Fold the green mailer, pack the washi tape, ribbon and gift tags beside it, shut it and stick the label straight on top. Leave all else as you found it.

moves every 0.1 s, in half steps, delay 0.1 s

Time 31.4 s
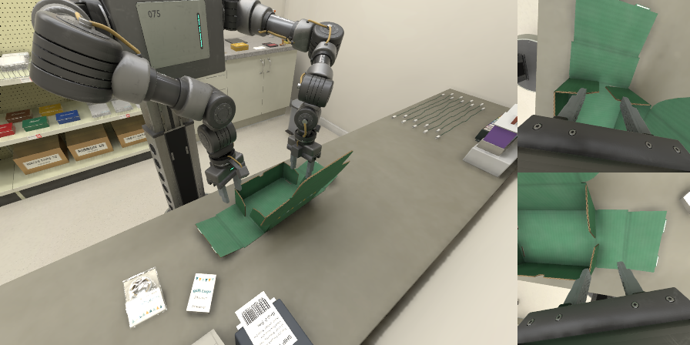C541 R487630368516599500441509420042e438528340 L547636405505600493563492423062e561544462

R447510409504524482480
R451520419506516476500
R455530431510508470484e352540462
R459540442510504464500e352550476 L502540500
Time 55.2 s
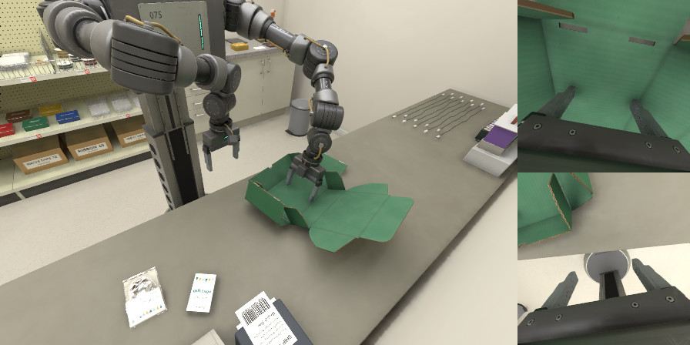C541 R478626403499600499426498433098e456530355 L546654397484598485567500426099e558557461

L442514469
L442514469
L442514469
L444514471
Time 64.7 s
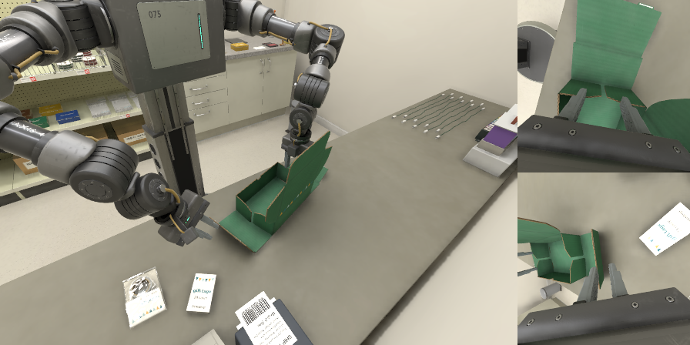C541 R479627335548585523452547426020e391537325 L542637409503600496576495435061e562545463

R502500500
R502502500500500502492
R504514502504498504500
R506530506506498508484
R506552510506500514500
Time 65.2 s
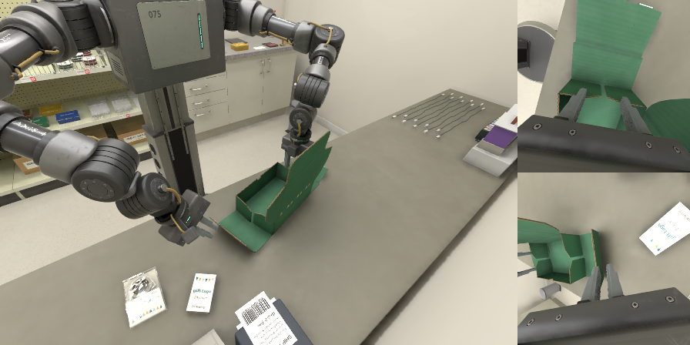C541 R479628336546585524452547426012e392538325 L542637409503600496576495435061e562545463

R506570514508500520500
R508580516508500524500
R512580518508502524500
R520566524506502520500
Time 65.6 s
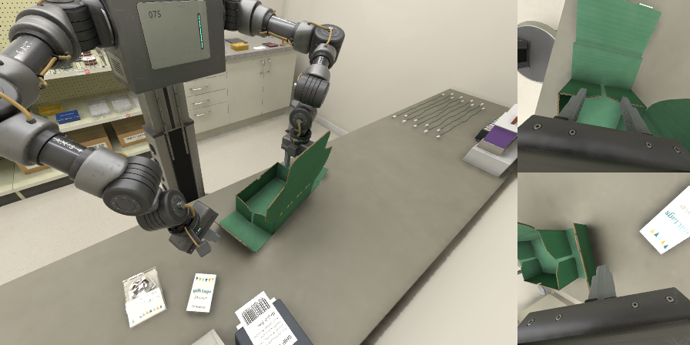C541 R480641338535589529446545428000e404544327 L542637409503600496576495435061e562545463

R524550528502500514500
R524530528500500508500
R522516524
R520508520
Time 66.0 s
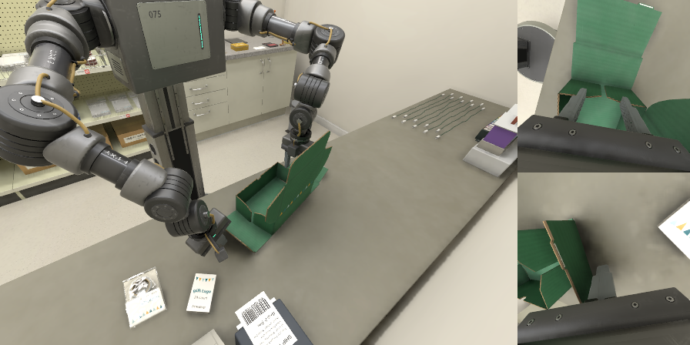C541 R484651344526591531442541430000e416551331 L542637409503600496576495435061e562545463

R516504514502500498500
R514496510508500488500
R512488508514500476500
R512476508512498468500
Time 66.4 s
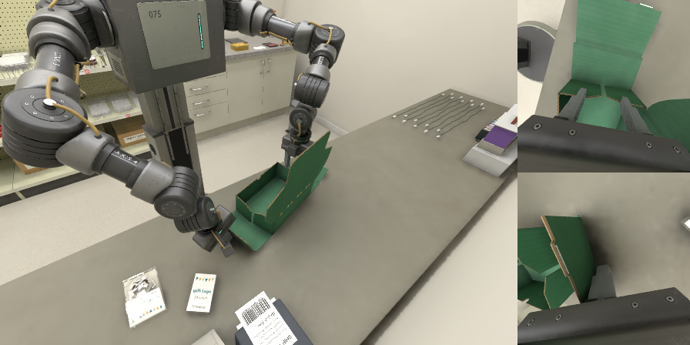C541 R487652348528590533443544431000e417552332 L542637409502600496576496435061e562545463

R516466512506496464500e438504485
R524458516498498468500e452494487
R528460518492498478500
R522474512492500488500
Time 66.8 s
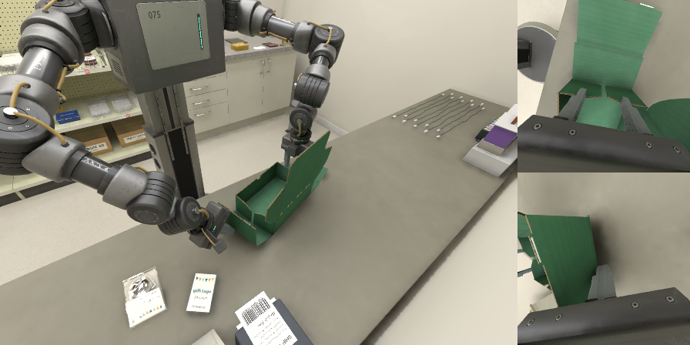C541 R489646350548579538456559432000e405554329 L542637409502600497575497435062e562545463

hold
hold
hold
hold
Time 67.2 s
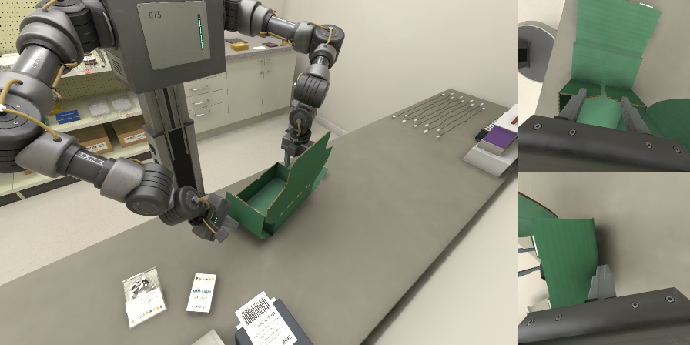C541 R492642351552578535459558430000e403553328 L542637409503600496576495435061e562545463

hold
R506504500
hold
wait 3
R510490504500498494500
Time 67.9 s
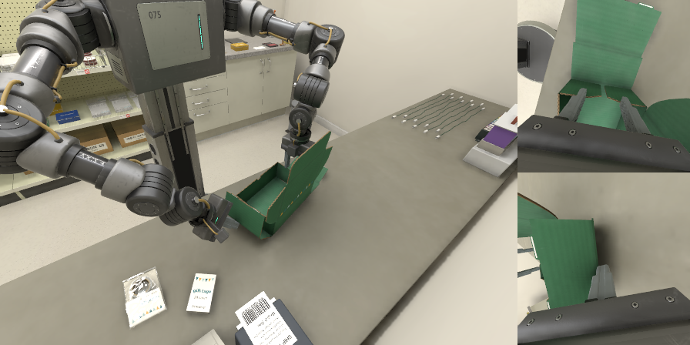C541 R492642351552578535459558430000e404553328 L542637409503600496576495435061e562545463

R514478504498496486510
R506482486500496480508
R498492472504496478532
R512496480504494478500
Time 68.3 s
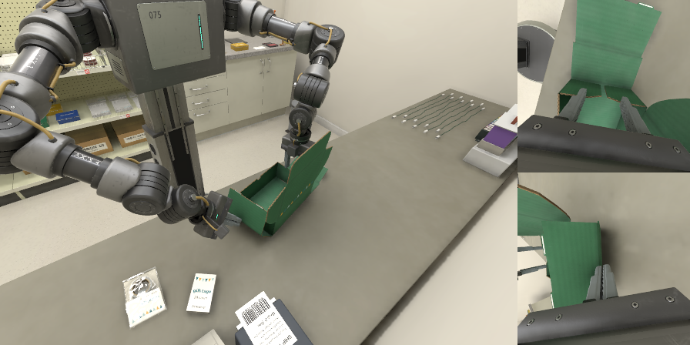C541 R493639350559572536467562429010e399554328 L542637409503600496576495435061e562545463

R534494498502494480540
R546494511502496484529
R542500517500498488524
R540496520494500492500
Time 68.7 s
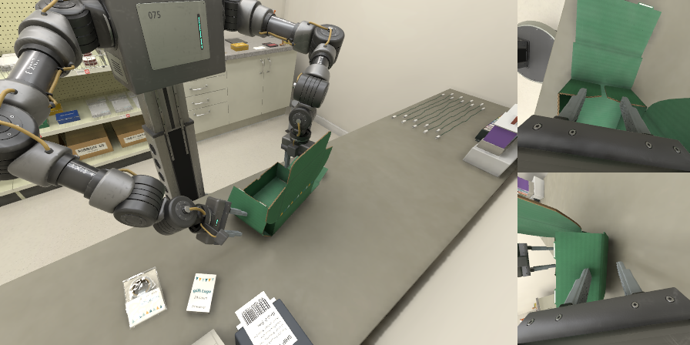C541 R499637350567563539478567429061e401558329 L542637409503600496576495435061e562545463

R540490524488504498500
R538488526484508504500
R534490528480510510500
R528494526478512512500
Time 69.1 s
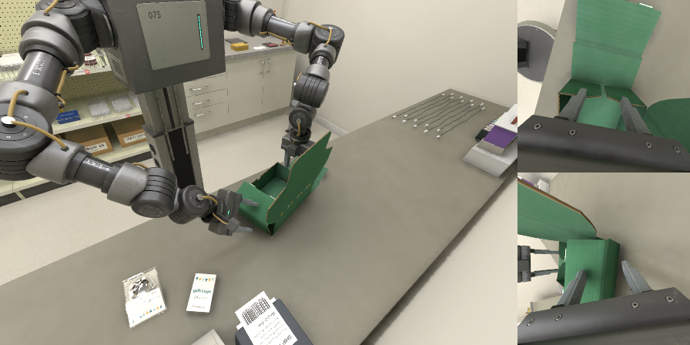C541 R505636355568565533478562425064e404557330 L542637409503600496576495435061e562545463

R520496520478512512500
R510500510486508508500
R506500504
hold
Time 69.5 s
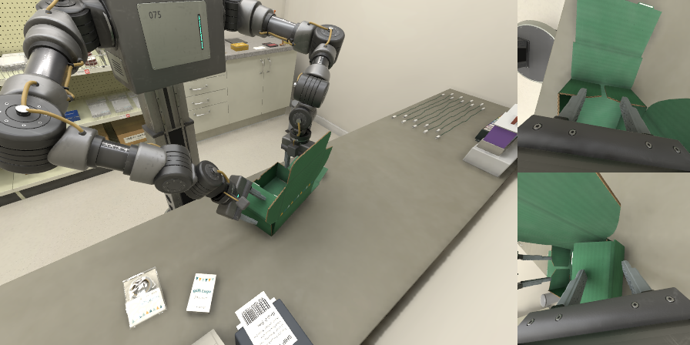C541 R509634359565573519468549419064e411554330 L542637409503600496576495435061e562545463

R504502498500500500494
hold
hold
hold
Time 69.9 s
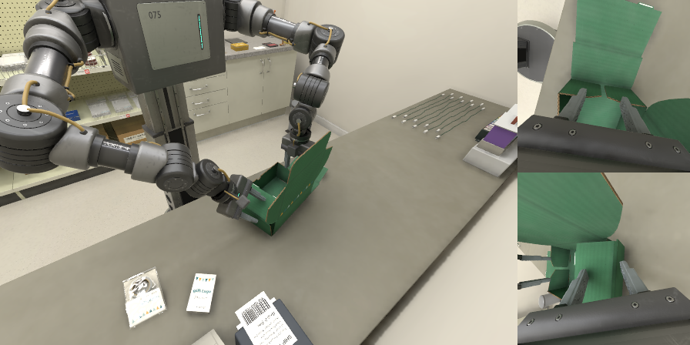C541 R509634359565574518468549419058e411554330 L542637409503600496576495435061e562545463

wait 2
R506510516492504504500
R510518528482510508494
R510526524470518518500e570490521
R508532508462526528484e600482535
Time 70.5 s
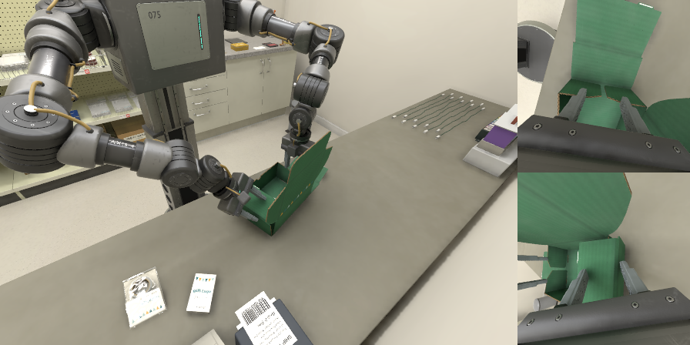C541 R510635362564576512464543417058e414554331 L542637409503600496576495435061e562545463

R504534496460528532500e615484549
R498538492462528532490
R496536488464526530491
R496534490466524528495
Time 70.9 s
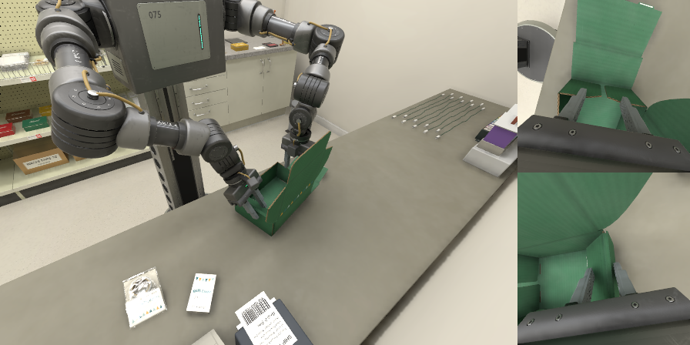C541 R510641362547586480443512419033e435552340 L542637409503600496576495435061e562545463

R496522488476518520500
R496512490486510512468
R496506492496504504500
R502506500502498498500
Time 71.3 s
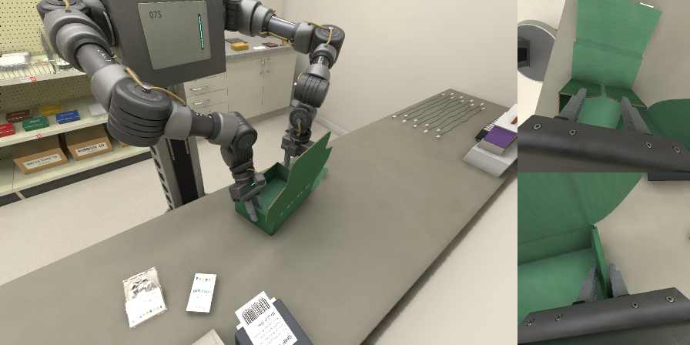C541 R508645360531586460433490427016e448554351 L542637409502600496576495435061e562545463

R504504498506496496500
R504502496510494494500
R504502494512494492500
R502500494510494492500
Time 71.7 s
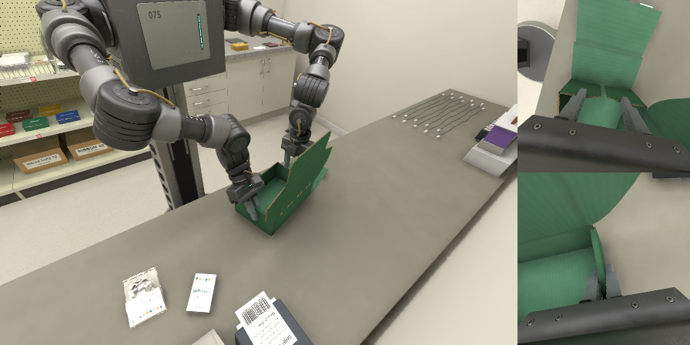C541 R508645361537587467436498423009e443554346 L542637409503600496576495435061e562545463

R502498494506494494500
hold
hold
R500498494
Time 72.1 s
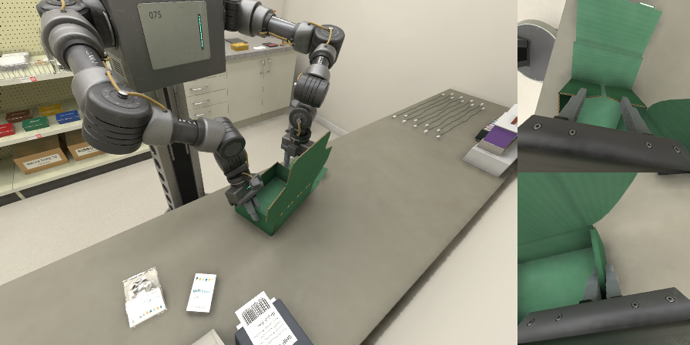C541 R509645361540587470437501422009e440554345 L542637409502600496576495435061e562546463

R500500494504496496504
R500512494500500500500
R500526496496504504500
R500538496496502504500
R500546496
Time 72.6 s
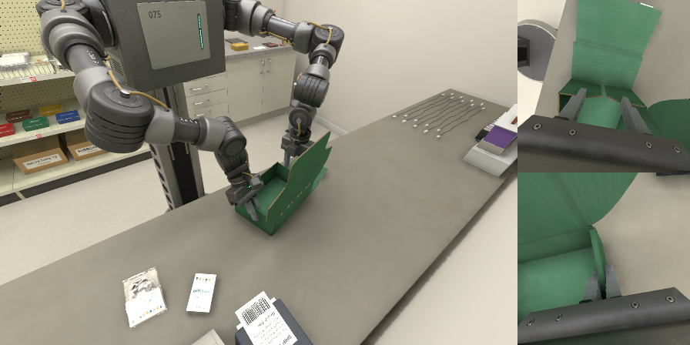C541 R509645361539587468437500423009e442554346 L542637409503600496576495435061e562546463

R500548496
R500544496500502506500
hold
hold
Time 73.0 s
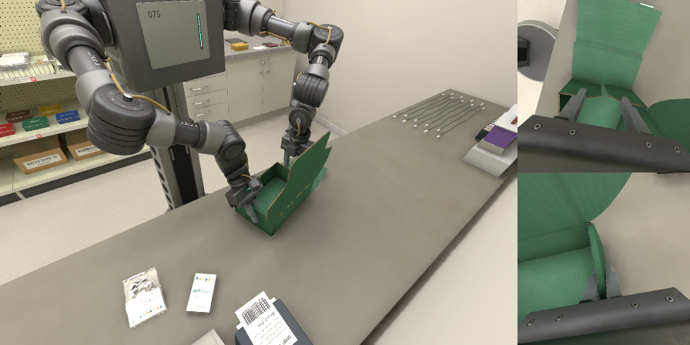C541 R509648361539586467437499423009e442556346 L542637409503600496576495435061e562546463

R500532496
hold
hold
R500536496500502504509
R502540496
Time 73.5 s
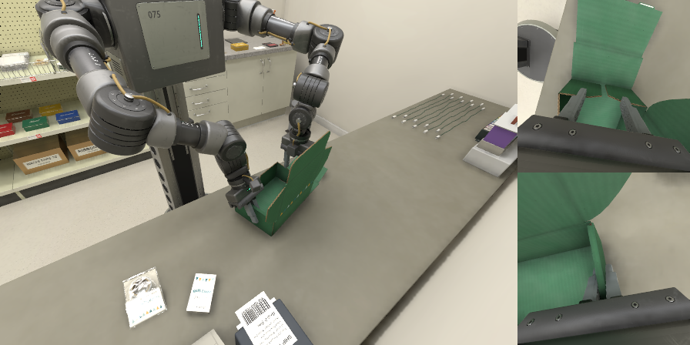C541 R508648361539586467436499423009e442556346 L542637409503600496576495435061e562546463

R500544496
R502544494
hold
R506534492492500494504
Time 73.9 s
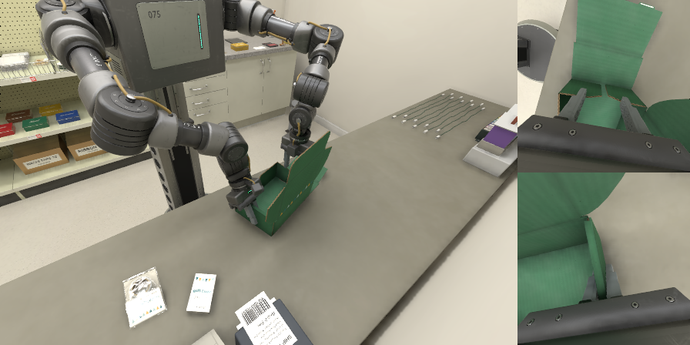C541 R508650361535589470436499423010e442557347 L542637409503600496576495435061e562546463

R506534492
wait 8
R506518492490500494490
R506504492e504498502
R506492492
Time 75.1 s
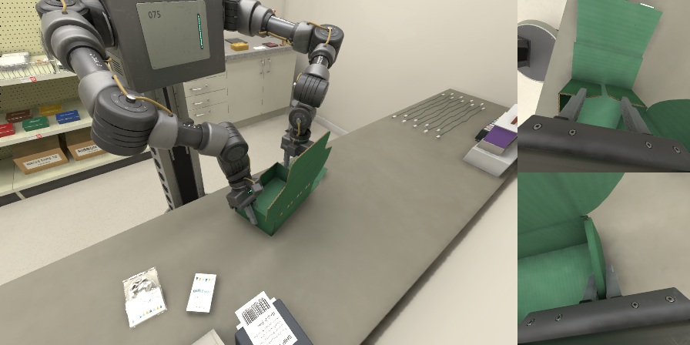C541 R508650361535589471436499423009e442557347 L542637409502600496576496435061e562546463

R508484492
R508484492
R506494492 L502526500
R506510490
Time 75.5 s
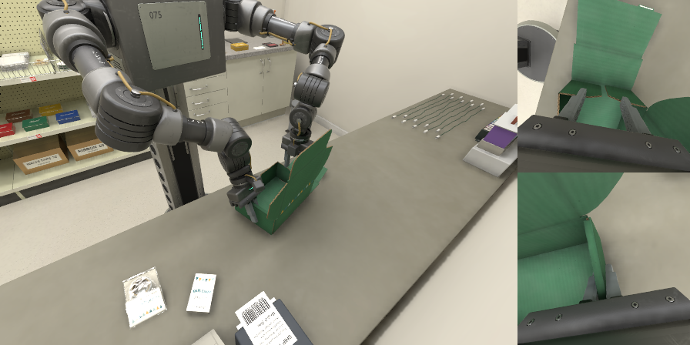C541 R508648361533589468436497423009e444555348 L542637409502600496576496435061e562546463

R504522490
R504528492
R504528492490500494504
R506532492 L504526504
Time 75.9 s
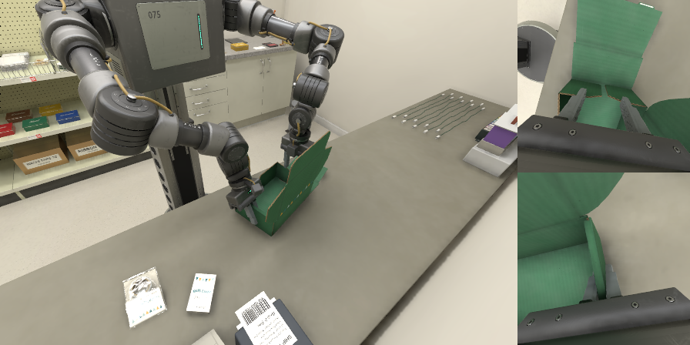C541 R508650361535589471436500423009e442556347 L542637409503600496576495435061e562545463

R506534492
R504536492 L504526502
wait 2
R506536492490502494509
hold
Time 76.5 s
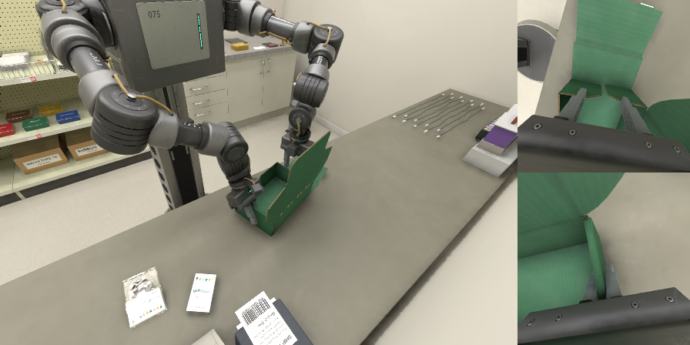C541 R508650361535589471436499423009e442556347 L542637409503600496576495435061e562546463

R506538492
R506540492
R506540492
R506540492490500492500
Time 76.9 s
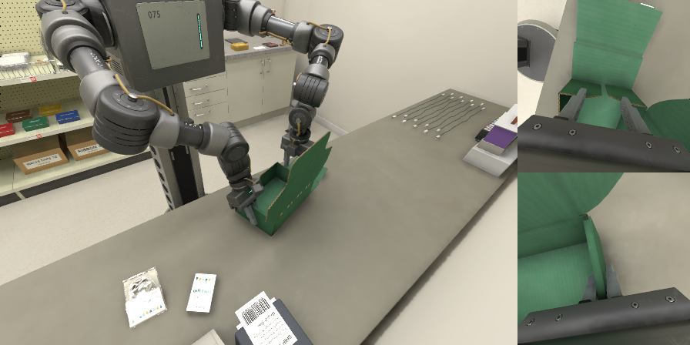C541 R508651361534589471436499423010e443557347 L542637409503600496576495435061e562546463

R506542490
hold
hold
hold
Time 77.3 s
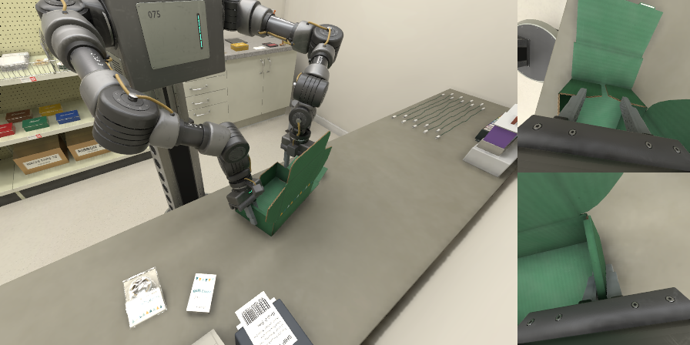C541 R508651361533590471436499423010e443557348 L542637409503600496576495435061e562546463

hold
hold
hold
R508530490490500490507 L504508502504500500500
